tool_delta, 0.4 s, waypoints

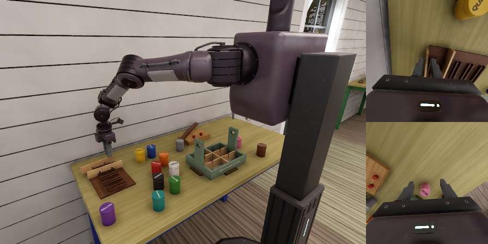R 340 422 1145, 0 100 0, 100 0 -9, 68. L -367 511 876, 0 100 -1, 69 -1 -72, 20. Base. Camera 575, 0 37 93, 100 0 0

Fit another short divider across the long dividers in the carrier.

R500500500 L500501528501500500500 B500500500
